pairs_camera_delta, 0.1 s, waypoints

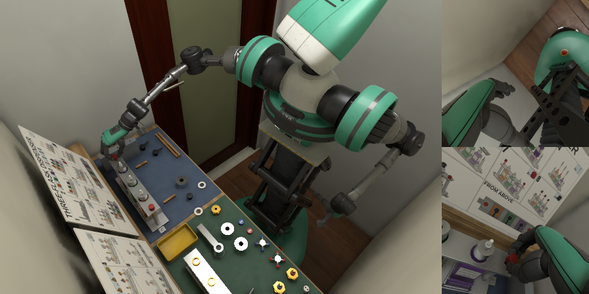R -418 34 1082, -16 72 67, -86 24 -46, 11, tips 15 35 125, 24 60 125, 7 61 126, -10 43 56, -22 42 51. L 422 229 1140, -25 -23 94, -64 -70 -34, 96, tips 15 12 123, 21 -106 124, 4 -106 125, -13 -107 122, -28 -104 102. Base. Camera 1846, 0 -66 -76

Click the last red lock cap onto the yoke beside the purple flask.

R: position x=-2 y=+2 z=+0 rotation rx=+3.9 ry=+5.2 rz=-4.5 grip=-11 thumb thumb_x=+1 thumb_y=+15 thumb_z=-5 index index_x=-1 index_y=-7 index_z=-2 middle middle_x=+0 middle_y=-8 middle_z=-3 ring ring_x=+0 ring_y=+0 ring_z=+0 little little_x=+0 little_y=+0 little_z=+0 | L: position x=+0 y=+0 z=+0 rotation rx=+0.1 ry=-0.2 rz=+0.3 | base forward=+0 left=+0 turn_left=+0.0
